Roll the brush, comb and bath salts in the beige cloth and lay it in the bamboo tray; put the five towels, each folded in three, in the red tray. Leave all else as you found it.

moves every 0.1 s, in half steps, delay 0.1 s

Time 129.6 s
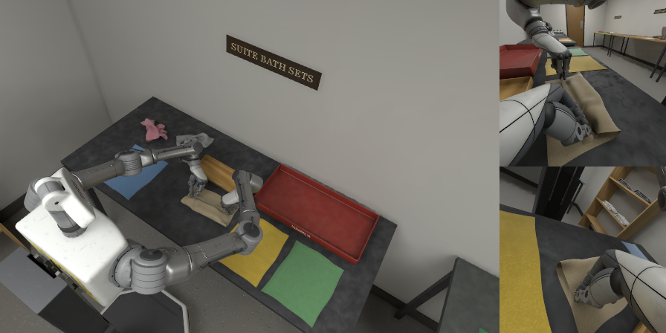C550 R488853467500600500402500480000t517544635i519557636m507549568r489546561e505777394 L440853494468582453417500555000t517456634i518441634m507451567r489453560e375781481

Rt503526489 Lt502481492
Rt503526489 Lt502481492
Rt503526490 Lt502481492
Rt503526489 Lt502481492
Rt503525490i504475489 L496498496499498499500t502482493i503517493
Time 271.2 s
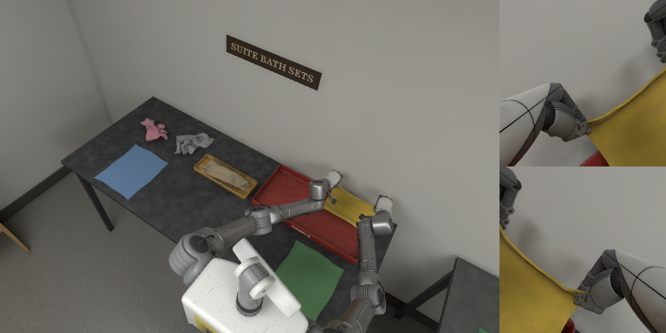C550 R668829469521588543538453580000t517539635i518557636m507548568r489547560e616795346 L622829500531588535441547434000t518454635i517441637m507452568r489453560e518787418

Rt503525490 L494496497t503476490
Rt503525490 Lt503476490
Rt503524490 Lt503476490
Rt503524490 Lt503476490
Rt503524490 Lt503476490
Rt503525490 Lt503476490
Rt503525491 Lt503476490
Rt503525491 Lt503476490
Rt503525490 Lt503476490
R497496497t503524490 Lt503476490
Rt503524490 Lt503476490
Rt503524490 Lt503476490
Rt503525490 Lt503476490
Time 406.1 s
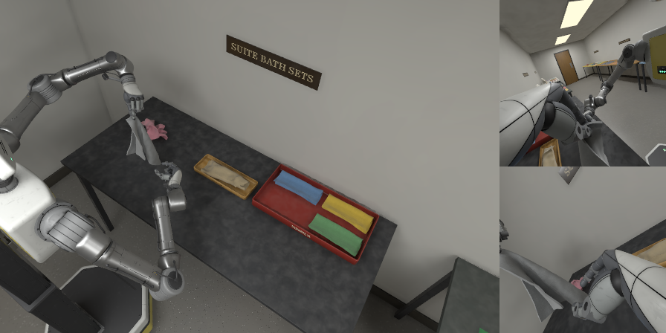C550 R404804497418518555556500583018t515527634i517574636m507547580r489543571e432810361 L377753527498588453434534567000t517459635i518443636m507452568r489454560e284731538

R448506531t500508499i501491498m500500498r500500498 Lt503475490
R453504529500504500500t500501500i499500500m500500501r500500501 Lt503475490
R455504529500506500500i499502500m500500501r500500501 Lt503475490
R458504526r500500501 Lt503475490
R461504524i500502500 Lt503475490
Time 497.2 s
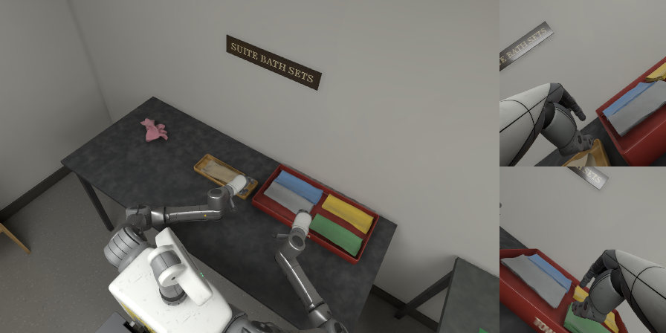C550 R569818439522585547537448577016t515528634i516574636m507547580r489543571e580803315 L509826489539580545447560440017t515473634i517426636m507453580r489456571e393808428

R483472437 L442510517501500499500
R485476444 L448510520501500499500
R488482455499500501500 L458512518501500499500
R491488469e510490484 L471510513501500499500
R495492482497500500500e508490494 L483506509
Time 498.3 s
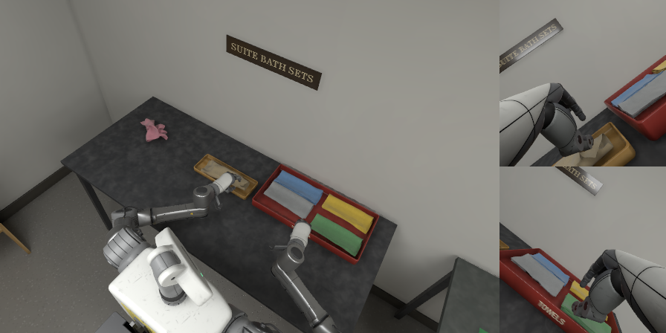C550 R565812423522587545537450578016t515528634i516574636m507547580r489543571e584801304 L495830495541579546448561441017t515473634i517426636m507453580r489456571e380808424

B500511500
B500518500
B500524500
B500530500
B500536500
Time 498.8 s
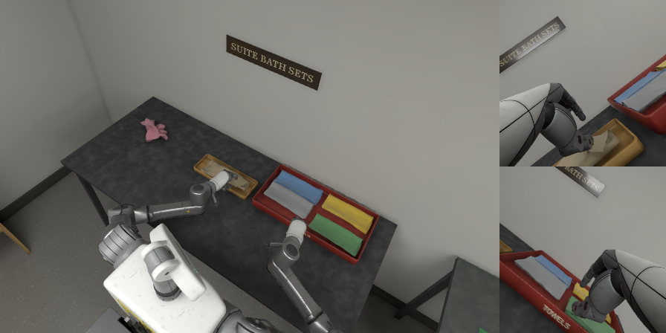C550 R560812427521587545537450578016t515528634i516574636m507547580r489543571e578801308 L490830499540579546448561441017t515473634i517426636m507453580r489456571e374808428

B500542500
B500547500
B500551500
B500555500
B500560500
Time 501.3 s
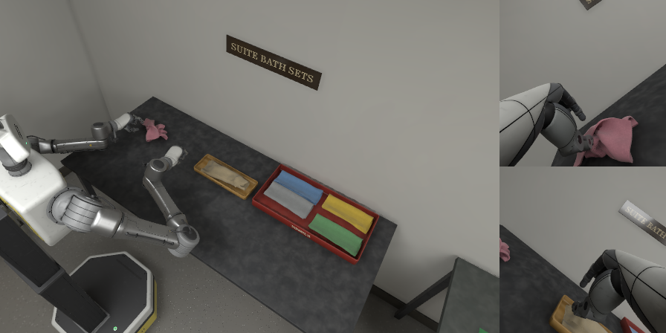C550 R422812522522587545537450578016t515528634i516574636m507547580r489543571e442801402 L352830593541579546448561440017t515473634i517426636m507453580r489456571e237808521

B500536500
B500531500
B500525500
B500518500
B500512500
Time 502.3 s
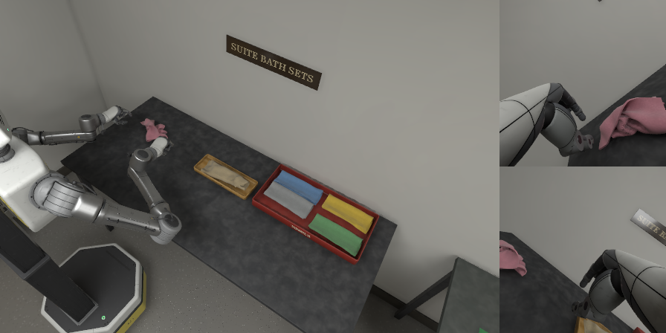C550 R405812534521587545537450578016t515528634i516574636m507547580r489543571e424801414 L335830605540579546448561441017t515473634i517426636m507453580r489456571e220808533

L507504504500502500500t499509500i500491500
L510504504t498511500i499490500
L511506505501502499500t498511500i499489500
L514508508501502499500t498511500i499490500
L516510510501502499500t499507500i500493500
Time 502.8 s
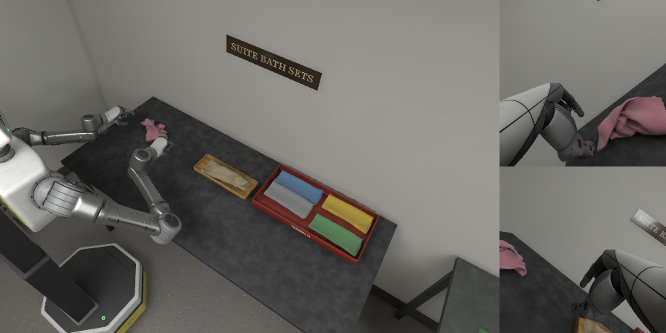C550 R405812534522587545537450578016t515528634i516574636m507547580r489543571e424801414 L337831607541579546448562441035t513485634i516414636m507453580r489456571e223809534

L520512511501504499500
L523516514501504499500
L523516516501504499500
L523518516501504499500
L523520516503504497500
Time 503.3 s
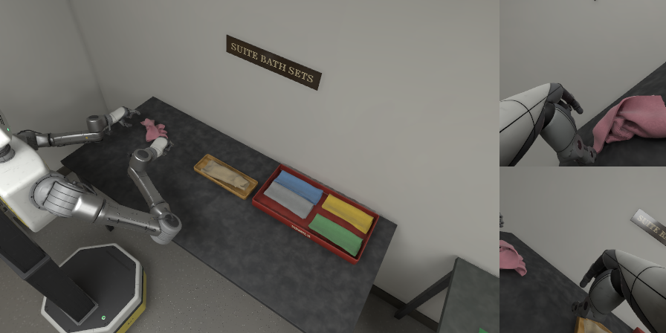C550 R405812534521587545537450578016t515528634i516574636m507547580r489543571e424801414 L343836611544578545446563444046t512492634i516407636m507453580r489456571e231812533

L523520516503504497500
L522520515
L520520517
L519524515
L517526514
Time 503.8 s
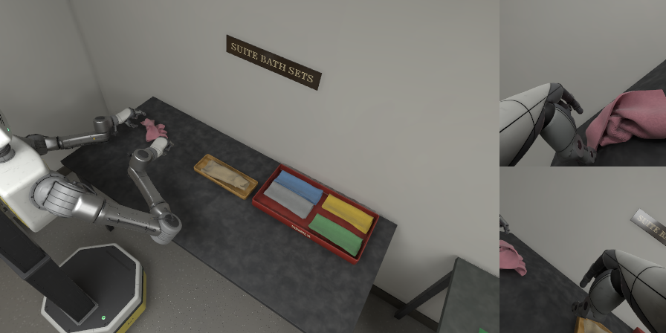C550 R405812534522587545537450578016t515528634i516574636m507547580r489543571e424801414 L349841615546577545446564446046t512492634i516407636m507453580r489456571e240816531

L517524514
L516516515
L513510515
L510506515
L509504514
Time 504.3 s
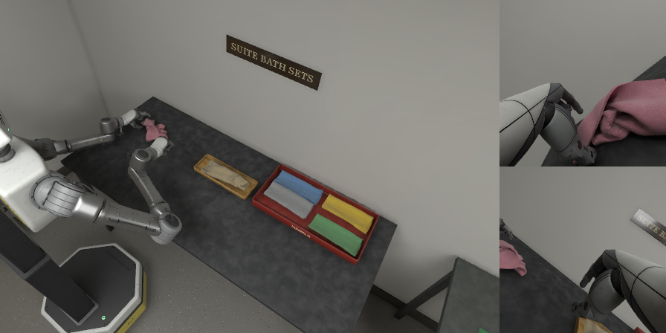C550 R405812534521587545537450578016t515528634i516574636m507547580r489543571e424801414 L353847620546577545446564446046t512492634i516407636m507453580r489456571e251819528

L509500514
L506498514
L502498516
L499496516
L498496517
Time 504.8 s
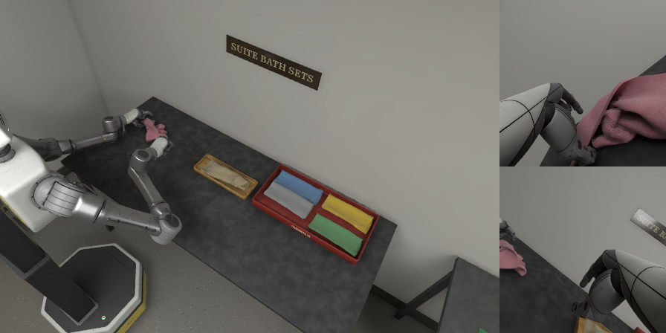C550 R405812534521587545537450578016t515528634i516574636m507547580r489543571e424801414 L355848624546577545446564446046t512492634i516407636m507453580r489456571e256818529

L498496517
L496498513
L495496511
L496496510
L496496510
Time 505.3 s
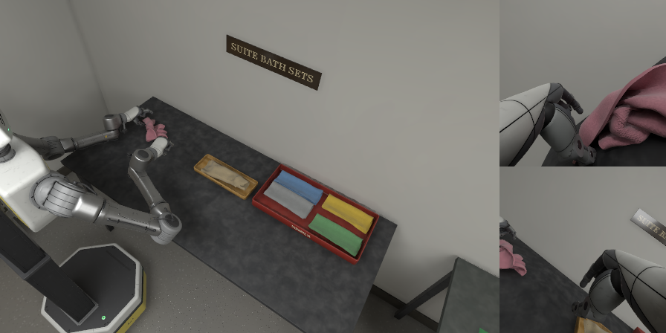C550 R405812534521587545537450578016t515528634i516574636m507547580r489543571e424801414 L355848629546577545446564446046t512492634i516407636m507453580r489456571e259817531

L499494507
L497494506
L497496503
L496498502
L499496501
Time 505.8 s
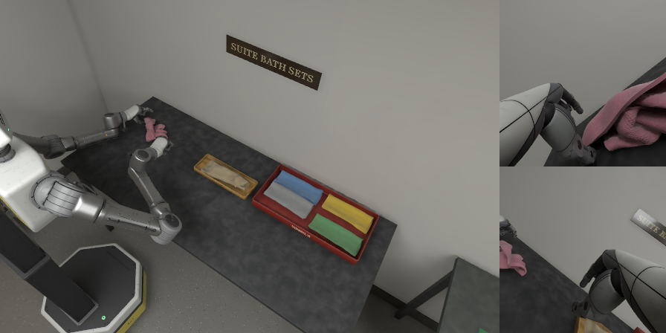C550 R405812534521587545537450578016t515528634i516574636m507547580r489543571e424801414 L355848631546577545446564446046t512492634i516407636m507453580r489456571e260816532

L499496501
hold
hold
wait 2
L497496497500502500500
L497498497
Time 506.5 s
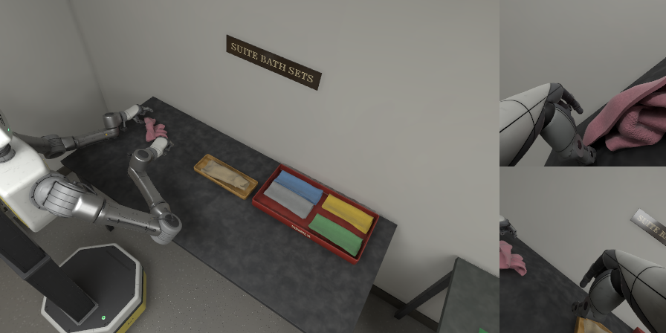C550 R405812534521587545537450578016t515528634i516574636m507547580r489543571e424801414 L354848631546577545446564446046t512492634i516407636m507453580r489456571e260816532

L498500496501504499500
L500500492503506497500
L498500490503508497500
L497500492501510499500
L498500490501512499500
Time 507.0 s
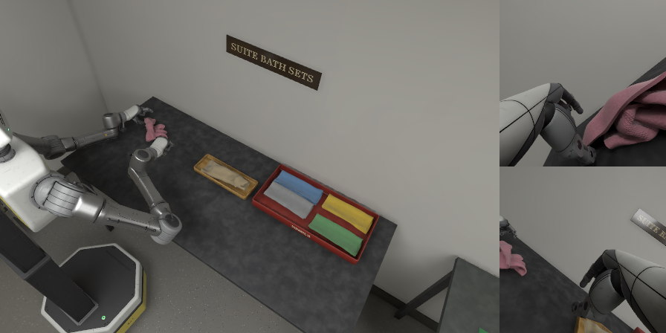C550 R405812534521587545537450578016t515528634i516574636m507547580r489543571e424801414 L355848630549575544444566450046t512492634i516407636m507453580r489456571e260816531

L498498490501516499500
L498498487503518497500
L498496487501518496500
L500496486500516497500
L500496489501514499500
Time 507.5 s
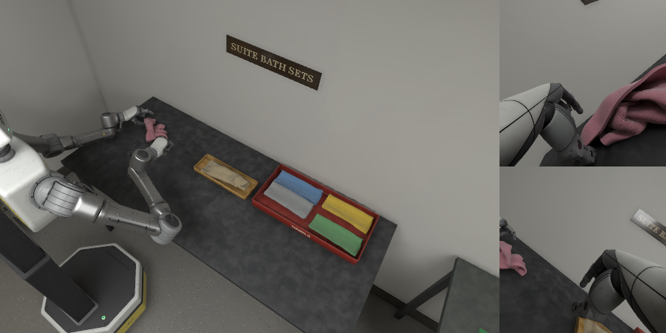C550 R405812534521587545537450578016t515528634i516574636m507547580r489543571e424801414 L355848627556574537439568459045t512491634i516407636m507453580r489456571e258815534

L500496492501510499500
L501498493501508499500e514496503
L501498496e516498501
hold
hold
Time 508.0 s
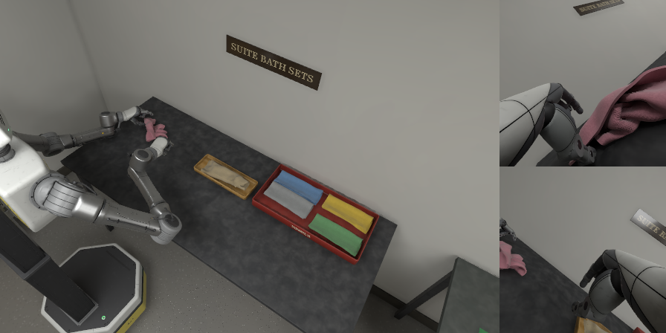C550 R405812534521587545537450578016t515528634i516574636m507547580r489543571e424801414 L355848626559573534436568464045t512491634i516407636m507453580r489456571e258814534

hold
R492500503500502500500t500498500i500502500 L497496497t500499500i500501500
R485500510503504500500 L494494497499498501500t500497500i500503500
R479502516503504500500 L490492496
R474504519504504501500t500499500 L490492496497498500500i500503500
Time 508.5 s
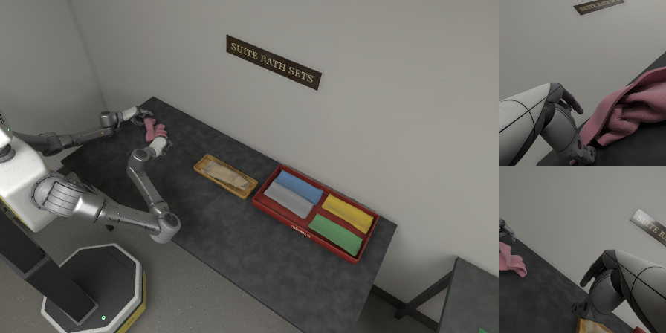C550 R403812535522586546538449577019t515526634i517575636m507547580r489543571e423803416 L355847625559574534436568463043t512490634i516409636m507453580r489456571e257814534

R468506525504506501500 L489490495t500498500i500503500
R461510529506508500500 L484488493497498500500t500498500i500504500
R454512536507510501500e455530553 L479484493496498502500
R449514542509512503500e449528559 L477482492496496502500t500498500
R446516548509514503500e441528562 L476478491496496502500t500498500
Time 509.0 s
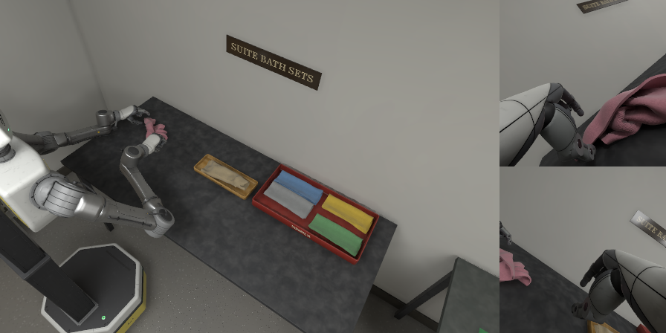C550 R392815545525584549545446571020t514525634i517576636m507547580r489543571e411811429 L350844624557575533437566460038t512487634i516413636m507453580r489456571e248813536

R443520551510514501500e435528562 L474478489496496502500t500498500
R446522551510514501500e435524559 L471476489494496503500t500499500i501504500
R447524549510514501500e435520557 L470474488t500493499i501511498m500500498r500500498
R453522549510514501500e436514552 L470472488496498502500t500499500i500500499m500500501r500501500
R454524548510512501500e438510551 L470472488494496503500i499496500m500500501r500500501
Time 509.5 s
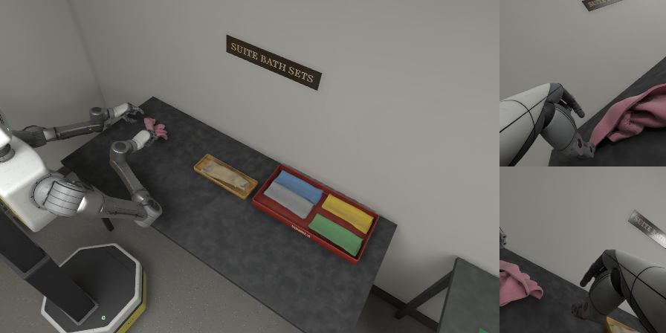C550 R380821557529581551554442561020t514525634i517576636m507547580r489543571e397816441 L343839622555577532437563455030t513482634i517421635m507453579r489456570e237808539

R454526548509512503500e440504551 L469470489490496502500r500500501
R454528551509512503500 L467468488486494500500
R456532552509512503500 L466464487484494499500
R456534555510512501500 L461462485484492499500
R459536555510510501500 L459462485482492499500
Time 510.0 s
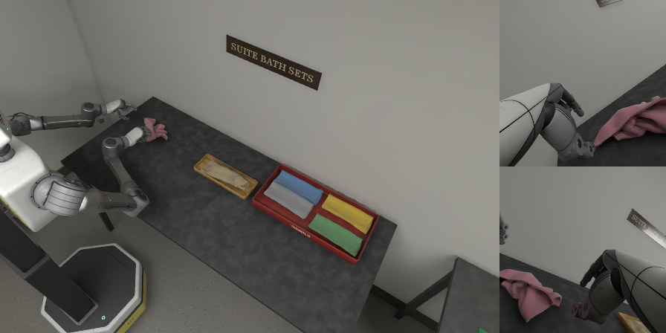C550 R368829572534577554561438550020t514525634i517576636m507547580r489543571e380818454 L335832619553581527440558445035t513484634i516414635m507453580r489457571e222795546

R463536550509510503500e449472559 L460460487482492499500
R474536544509510503500e465464560 L463462487483494500500
R487532540509510503500e469462556 L467466488483494500500
R498526528506508503500e478468543 L471470487483494498500
R506518520e491472533 L476472488486494497500
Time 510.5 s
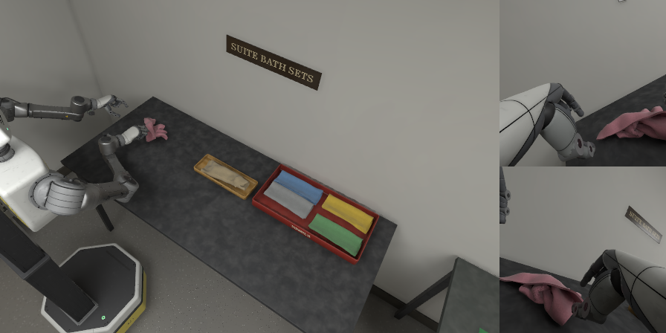C550 R361839585539573556567435537020t514525634i517576636m507547580r489543571e366810470 L324822616553583516445548431035t513484634i516414635m507453580r489457571e208773551

R513516512e501478523 L479478488489496497500
R514512508499500501500e502482518 L484480490489498497500
R516508504e505488515 L487486490490498496500
R514506503e506490511 L490486493491498497500
R514504503500500500500e507490510 L493490493494498497500
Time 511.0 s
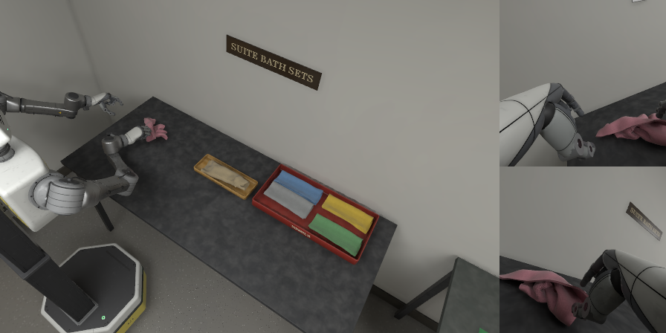C550 R364843588539573556567436537020t514525634i517576636m507547580r489543571e368806474 L320818613555583510449542425035t513484634i516414635m507453580r489457571e204766551

R513502501e507488510 L496490493496500499500
R511500497e507490507 L497494494
R508500497e506490506 L498494496499500499500
Re502492507 L498496496
hold
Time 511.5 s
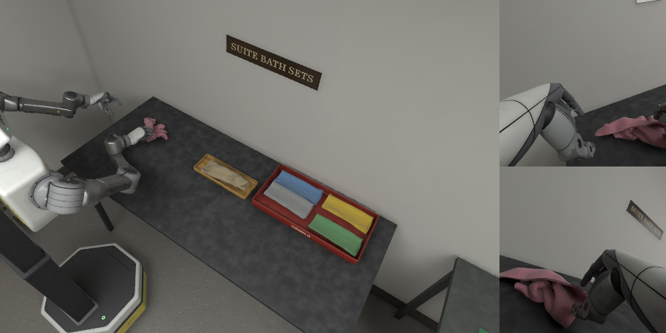C550 R367844589539573556567436537020t514525634i517576636m507547580r489543571e370804475 L319817613556583508450541424035t513484634i516414635m507453580r489457571e202765551

hold
R501498496
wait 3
R501496496 L501498496
hold
hold
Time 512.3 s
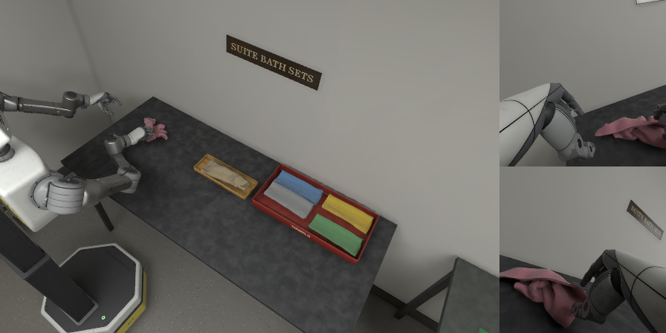C550 R367844589539573556567436537020t514525634i517576636m507547580r489543571e371804475 L319817612556583508450541424035t513484634i516414635m507453580r489457571e202765551

hold
R504498498
R506498500e500490508
R511498503e505484513
R514500505e505484513
R517500505e503486511
R516498507e503486511
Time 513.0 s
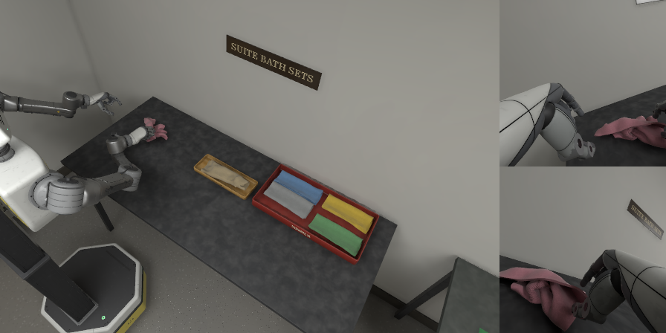C550 R369844590539573556567436537020t514525634i517576636m507547580r489543571e372802477 L319817612556583508450541424035t513484634i516414635m507453580r489457571e202765551

R516498507e502484513
R514498505e502486513
R511498503e500486511
R507498501e497490509
R504496498e497492506
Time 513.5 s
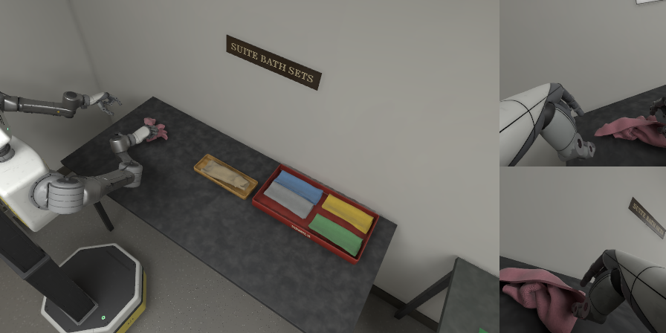C550 R373844592539573556567436537020t514525634i517576636m507547580r489543571e374798479 L319817612556583508450541424035t513484634i516414635m507453580r489457571e202765551

hold
hold
hold
R498498496t501503500i500496500
R498500496t501505500i500495500e496494507
R498500496i500494500e497490509
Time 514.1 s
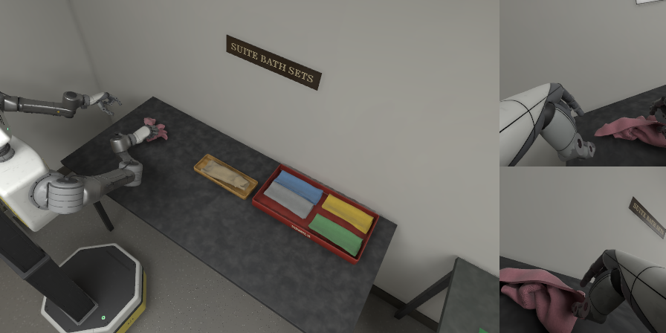C550 R373844592539573556567436537017t515527634i517574636m507547580r489543571e375797479 L319817612556583508450541424035t513484634i516414635m507453580r489457571e202765551

R500500494t501504500i500494500e499490507
Rt500503500i500494500e496496504
R497500494t500503500i500494500
R497500494t501503500i501494500
R497500494t501504500i501494500
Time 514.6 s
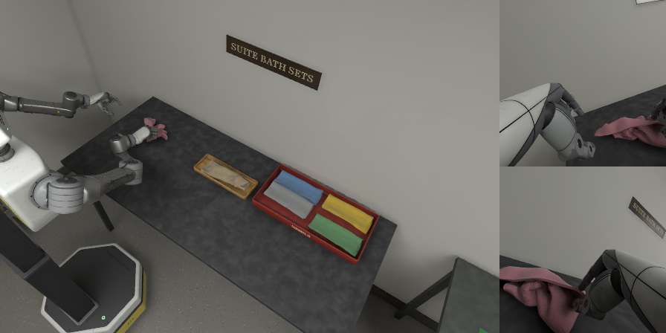C550 R372845592539573556567436537006t516533634i517564636m507547580r489543571e375796480 L319817612556583508450541424035t513484634i516414635m507453580r489457571e202765551

R500500494t501504500i501494500
R498502496t501504500i501494500
R498500496t501504500i501494499
R497500494t501504500i501493498
Rt501504500
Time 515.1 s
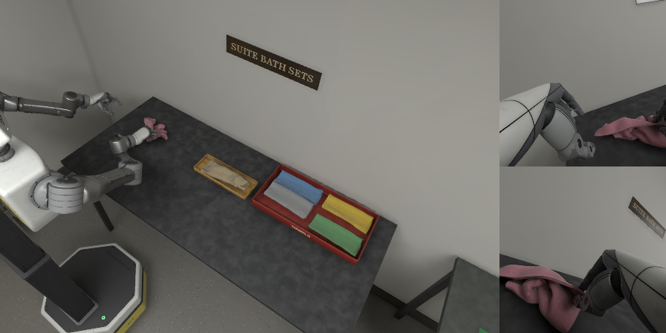C550 R372846591539573556567436537000t516538634i518556636m507547580r489543571e375797480 L319817612556583508450541424035t513484634i516414635m507453580r489457571e202765551

R500500494t501505500
Rt501506500
Rt500505499
Rt502514495i502487495m500500498r500501498
Rt502522491i503478491m500500496r500500497
Rt503524491i504476490r500500497
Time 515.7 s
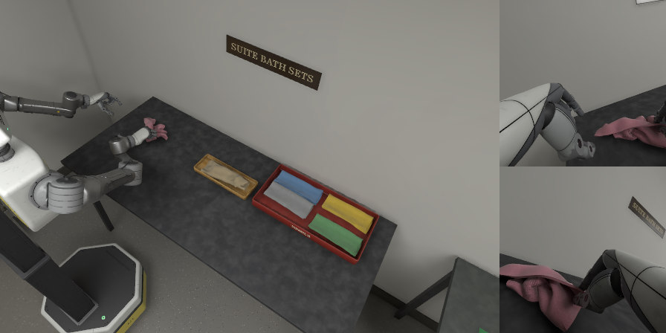C550 R372846591539573556567436537000t517540635i519556636m507547578r489544570e375797480 L319817612556583508450541424035t513484634i516414635m507453580r489457571e202765551

Rt502523491m500500497r500500497
Rt503523491m500500497r500500497
Rt503525491i504478490m500500497r500500497
Rt503526491m500500497r500500497
R500496497t503526491m500500497r500501497
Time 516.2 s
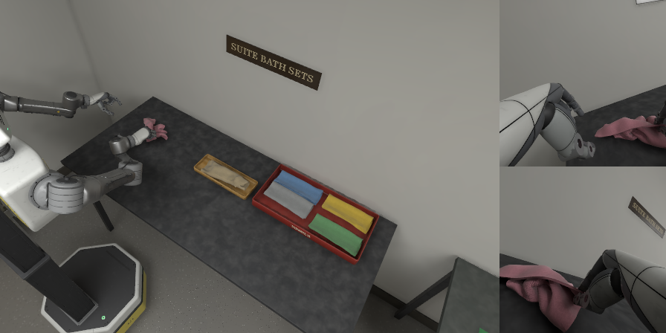C550 R372846591539573556567436537000t517540635i518554635m507547573r489544565e375797480 L319817612556583508450541424035t513484634i516414635m507453580r489457571e202765551

R500492497t503526490m500500497r500501497
R500486497t503526490i504477489m500500497r500501497
R500484497499500501500t503526490m500501497r500501498
R500482497t503526490
R500478497499498501500t503525490m500501499r500502499
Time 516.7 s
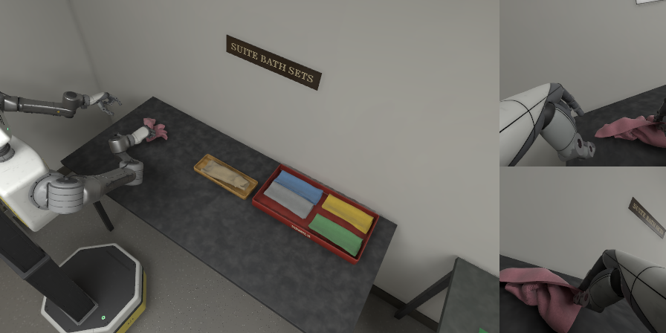C550 R372844591539574555568437537000t517541635i519555636m507548568r489545561e376796480 L319817612556583508450541424035t513484634i516414635m507453580r489457571e202765551

R500474497497498500500t503525490m500501499
R500470497t503525490
R500468497497498500500t503525490e514482508
R500462497497498500500t503525490e519480509
R500458497496498502500t503525490e519480507
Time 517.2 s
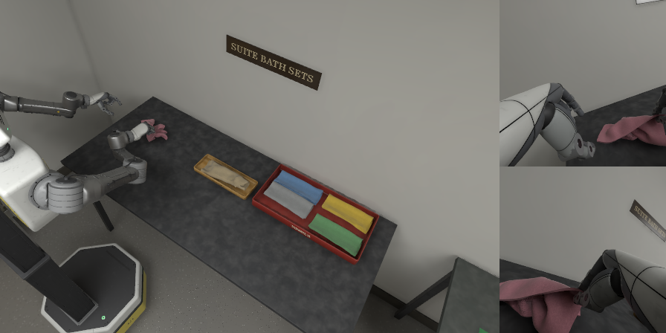C550 R371836591538575554567438540000t517541635i519555636m507549567r489547560e381792481 L319817612556583508450541424035t513484634i516414635m507453580r489457571e202765551

R500452497496498502500t503525490e519480507
R500448497496498502500t503525490
R501446499494498500500t503525490
R504444498494498500500t503525490
R501444499493496502500t503525490
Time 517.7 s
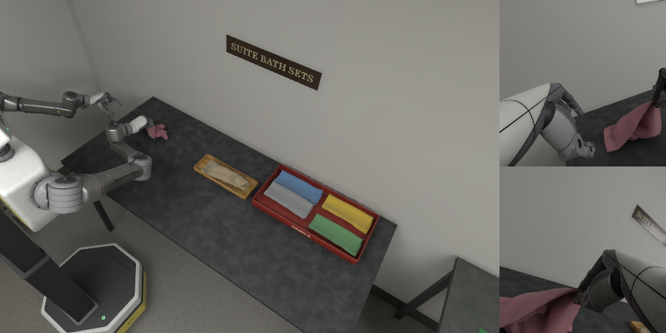C550 R371825591536578551567440544000t517541635i519555636m507549567r489547560e386788482 L319817612556583508450541424035t513484634i516414635m507453580r489457571e202765551

R503444497493496502500t503525490e520468511
R504444498493498502500t503525491
R504444498494498500500t503525491
R504444498494498500500t503525491
R506444497493496502500t503524490
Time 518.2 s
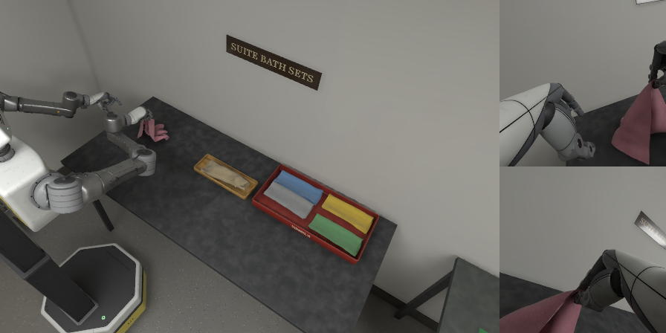C550 R372809591534581547566444550000t517541635i519555636m507549567r489547560e393780484 L319817612556583508450541424035t513484634i516414635m507453580r489457571e202765551

R506444497493496502500t503524490e514468508
R507444498494498500500t503524490e513464510
R506444497496498502500t503524491e510466510
R506444497493498502500t503524491e510470507
R507444496493496502500t503524491e512466508
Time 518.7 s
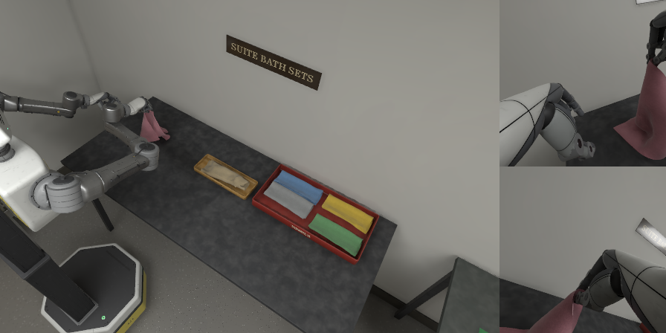C550 R374795591531585543565448555000t517541635i519555636m507549567r489547560e397771485 L319817612556583508450541424035t513484634i516414635m507453580r489457571e202765551

R506444497493496502500t503524490
R506444494494498500500t503524490
R506446494496498502500t503524491
R507446493496498502500t503524491
R505444491496498502500t503524491
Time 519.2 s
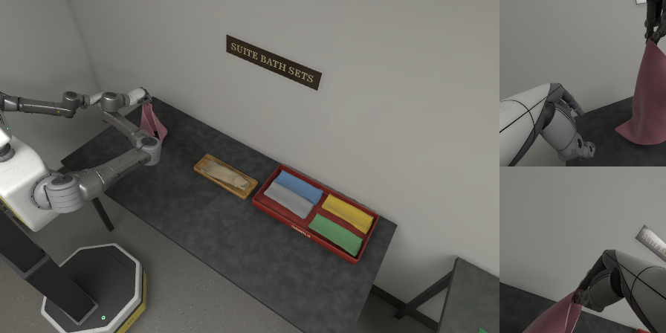C550 R375783590529587540564451559000t517541635i519555636m507549567r489547560e399765486 L319817612556583508450541424035t513484634i516414635m507453580r489457571e202765551

R507444490496498502500t503524491e509464505
R507446490496498502500t503524491
R508446488494498500500t503524490
R508450488t503524490
R508450488497498500500t503524490
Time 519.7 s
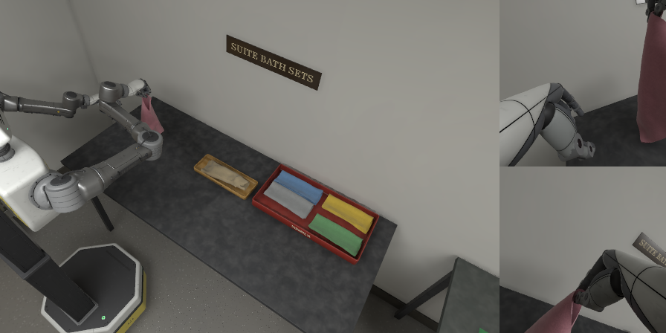C550 R376769588528589537563454562000t517542635i519555636m507549567r489547560e402757487 L319817612556583508450541424035t513484634i516414635m507453580r489457571e202765551

R508456488496498502500t503524491
R508460488t503524491e507472501
R505462489497498500500t503524491
R504466490497498500500t503524491
R504470490t503524491
